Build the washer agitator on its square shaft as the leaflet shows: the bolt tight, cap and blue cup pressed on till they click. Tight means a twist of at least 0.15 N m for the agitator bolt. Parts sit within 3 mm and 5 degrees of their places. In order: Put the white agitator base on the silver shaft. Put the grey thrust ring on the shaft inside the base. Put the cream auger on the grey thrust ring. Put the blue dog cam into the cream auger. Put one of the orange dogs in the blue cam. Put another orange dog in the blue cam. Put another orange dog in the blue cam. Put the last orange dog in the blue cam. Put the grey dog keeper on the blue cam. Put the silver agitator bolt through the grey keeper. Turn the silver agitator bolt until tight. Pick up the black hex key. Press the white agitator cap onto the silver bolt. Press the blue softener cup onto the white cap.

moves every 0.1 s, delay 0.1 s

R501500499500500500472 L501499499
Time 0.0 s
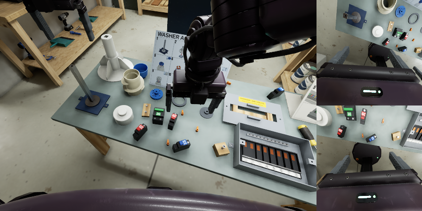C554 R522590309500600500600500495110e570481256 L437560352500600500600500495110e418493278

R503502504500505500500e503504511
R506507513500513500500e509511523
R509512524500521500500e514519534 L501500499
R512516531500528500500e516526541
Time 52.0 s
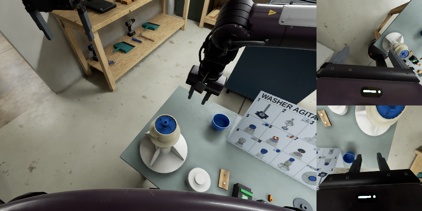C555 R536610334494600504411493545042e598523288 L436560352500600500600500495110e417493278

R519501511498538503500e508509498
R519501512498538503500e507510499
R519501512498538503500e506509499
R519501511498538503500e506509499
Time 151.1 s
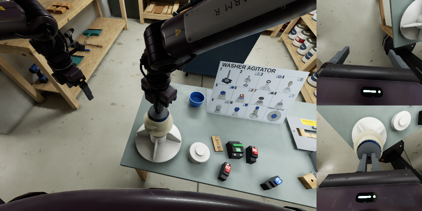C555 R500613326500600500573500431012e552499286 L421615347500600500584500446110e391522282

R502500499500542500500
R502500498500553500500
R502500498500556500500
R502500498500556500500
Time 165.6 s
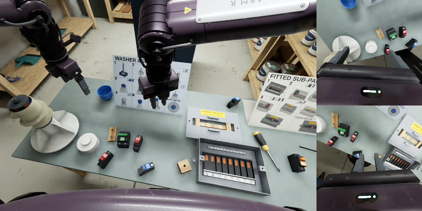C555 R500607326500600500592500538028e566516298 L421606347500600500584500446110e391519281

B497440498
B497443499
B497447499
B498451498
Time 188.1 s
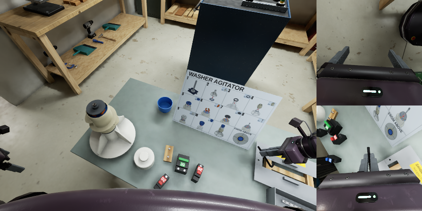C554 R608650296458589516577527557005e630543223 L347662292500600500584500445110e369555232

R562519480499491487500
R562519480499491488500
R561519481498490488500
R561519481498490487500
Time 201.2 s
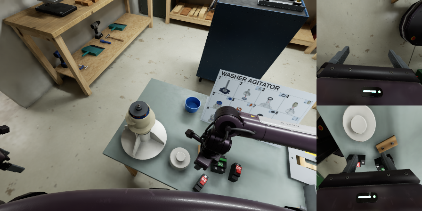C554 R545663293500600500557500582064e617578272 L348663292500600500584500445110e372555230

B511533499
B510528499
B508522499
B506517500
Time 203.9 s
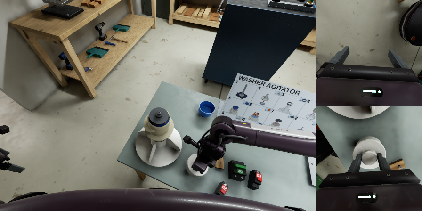C554 R545675292500600500557500582043e612580274 L347662292500600500584500445110e369556231

R501490499500500500490
R500473499500500500490
R497456501501501502500e504473510
R493444501501503504500e505456515
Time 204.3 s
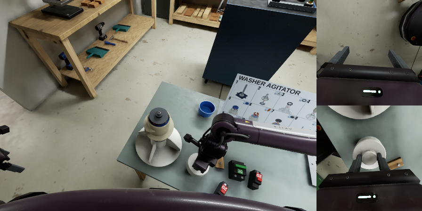C554 R545669292500600500557500582043e613578274 L347662292500600500584500445110e369555231

R489438502501504505500e504448515
R487437503501504507500e503446508
R483438505501504508500e502447503 Le500501501
R479439508501504509500e502458499
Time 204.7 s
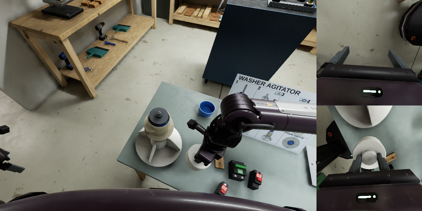C554 R540643293492600502561503579043e616557279 L347662292500600500584500445110e369556231

R476440511501504510500e500469497
R474441513501504510500e497469498
R471442515501504509500e492468503
R470444517501504507500e486473509
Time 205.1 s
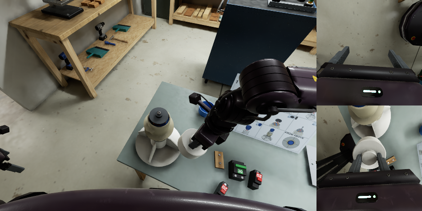C554 R530617298479598505565510575043e616540278 L347662292500600500584500445110e369556231

R469450523500504505500e478474515
R469458532499504502500e468467519
R472471541498504496500e455460522
R476486547497504491500e441458523
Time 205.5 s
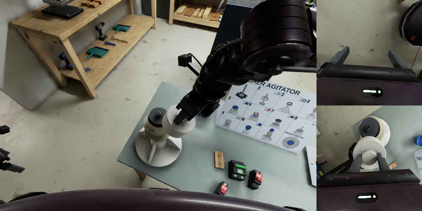C554 R516595310473596506569515571043e606527284 L347662292500600500584500445110e369556231

R481498546497504488500e436465520
R488506539497503486500e436473514
R495508530498502488500e444483510
R498507522499502491500e456490506
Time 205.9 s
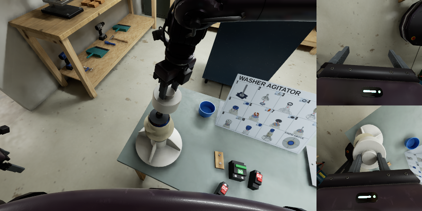C554 R507593329490600501575506566043e580511292 L347662291500600500584500445110e370556231

R500505513500501494500e469495503
Re484499502
R502500500500500500500
hold
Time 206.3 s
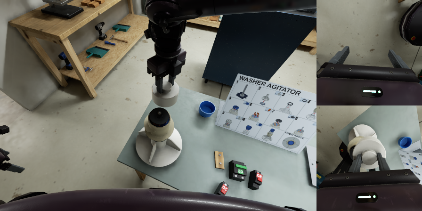C554 R506595336500600500576500565043e567508293 L348662291500600500584500445110e370556230

hold
hold
R496502487
R492505474
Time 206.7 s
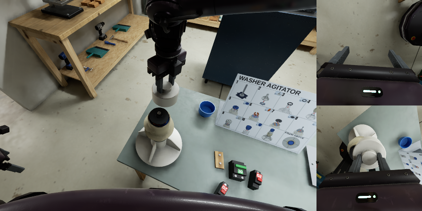C554 R506595336500600500576500565043e567508293 L347662292500600500584500445110e370556230

R490508466
R489512465e497503503
R493518477
R498523491
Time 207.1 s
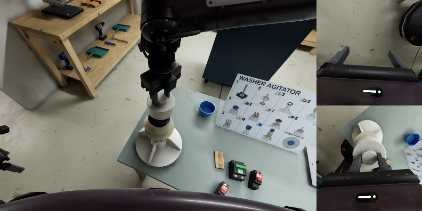C554 R501599323500600500576500565043e568509294 L347662292500600500584500445110e370556231

R501520498499500500500
R502512499
R501508498
R501506498
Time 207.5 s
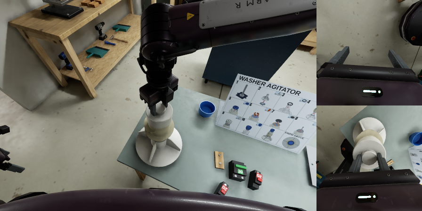C555 R501608321500600499576500565043e568513296 L347662292500600500584500445110e370556230

R501503498
R501501499
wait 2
R501503499
R501506499
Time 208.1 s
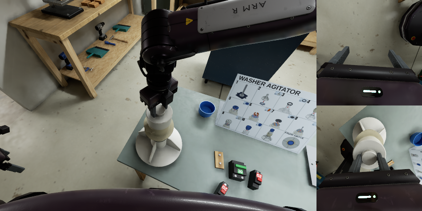C554 R501610321500600499576500565043e567515297 L347662292500600500584500445110e370556231

R501508499
R502510499
R502510499500500500500
R502511499
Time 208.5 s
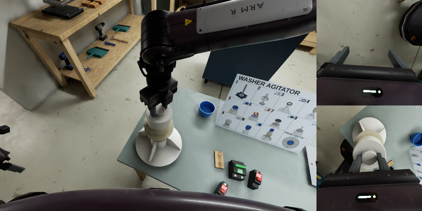C554 R501610322500600500576500565043e567515298 L347662292500600500584500445110e370556232

R502509499
R502506499
R502503499
R501501499
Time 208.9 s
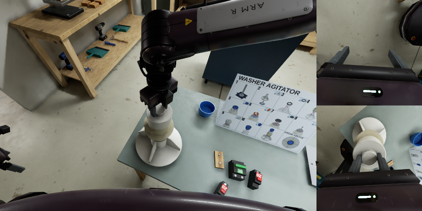C554 R501610322500600500576500565043e567515298 L347663292500600500584500445110e370556232

R501500499
hold
hold
R502501499500500500540
R501501499500500500540
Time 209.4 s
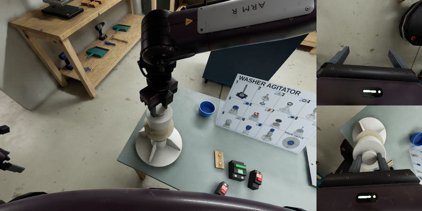C554 R501610322500600500576500565043e567515298 L347662292500600500584500445110e370556231

R501500499500500500540
R501500499500500500540
R502500499500500500540
R502500498500500500531
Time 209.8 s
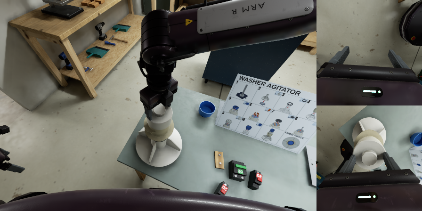C554 R501610321500600500576500565077e567515298 L347662292500600500584500445110e370556231

hold
hold
R501490499e497493496
R501474499e499485491
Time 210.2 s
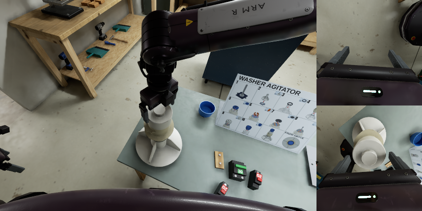C554 R501610321500600499576500565108e568515298 L347662292500600500584500445110e370556231

R508462503e504482488
R520458511e511480484
R533471520500498500500e514483484
R544495528500497500500e517495491
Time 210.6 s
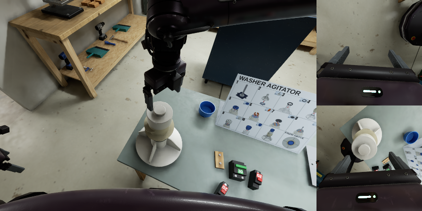C554 R507594325500600500576500565108e571507292 L348662292500600500584500445110e370556231

R549513532500497500500e519505498
R549519532500496500500
R548520531501496500500
R548520530501496500500
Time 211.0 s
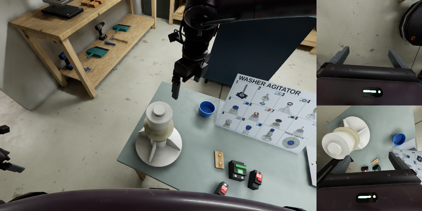C554 R527599339500600499572501570108e580508289 L347662292500600500584500445110e370556231

R549520530501496500500
R549521530501497499500e510521509
R547524530500497499500e509527512
R545529529500496500500e507531513
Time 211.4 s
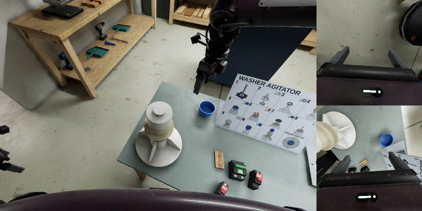C554 R549609353500600500568500573108e586515291 L347662292500600500584500445110e370556231

R541536525501496500500e506534513
R535543521e502537514
R528549517501499500500e499541514
R520554513e494544514
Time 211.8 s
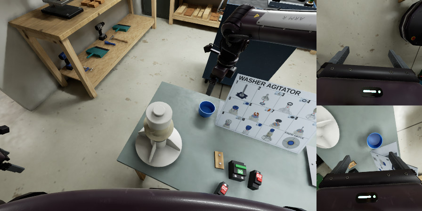C554 R565626364500600500564500576108e589529296 L347662291500600500584500445110e369556230

R513556508e493544511
R506556503
R502550501
R500542500
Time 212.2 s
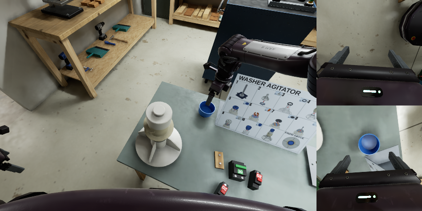C555 R571651368500600500564500577108e587547301 L347662291500600500584500445110e369556230

R499533499e488528505
R500524498
R500514498
R500505499
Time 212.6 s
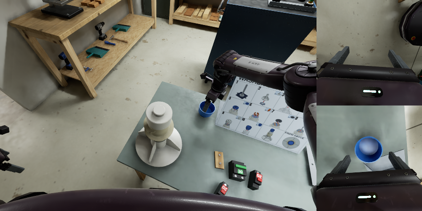C555 R571665368500600500564500577108e583559302 L347662291500600500584500445110e370556230

R500500499
hold
hold
hold
R499511500
